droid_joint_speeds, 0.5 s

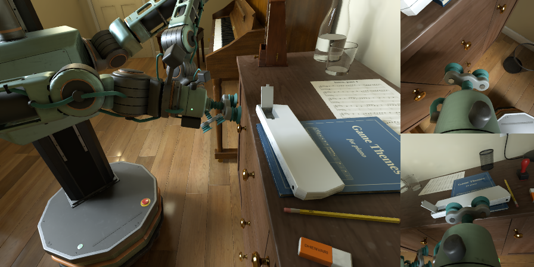R joints 99 -1 88 74 20 22 107, 660 241 576, 63 74 -25, 76 -65 -1, 40. L joints 144 56 29 136 43 30 134, 508 323 424, 70 -2 -71, -25 -94 -22, 40. Torso joints 429. Camera 894 -29 782, -64 49 -59, 65 75 -8

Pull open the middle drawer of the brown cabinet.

[-0.01, 0.01, 0.00, 0.01, -0.01, 0.01, 0.00, 0.00, -0.89, 0.23, 0.02, 0.00, -1.02, 1.01, -0.80, 0.00, 0.004]
